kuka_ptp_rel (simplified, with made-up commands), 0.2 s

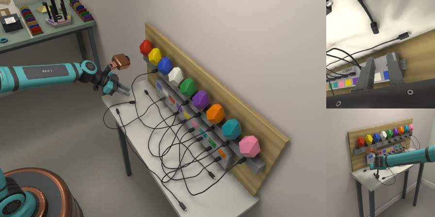R joints -37 -1 116 -58 38 81, 676 325 904, 78 -6 -63, 8 100 1, 22. Camera 682 -624 1761, 13 68 -72, 98 -18 0

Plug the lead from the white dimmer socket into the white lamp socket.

PTP_REL {A1 -0.34, A2 0.51, A3 1.09, A4 -3.06, A5 -0.04, A6 3.25}
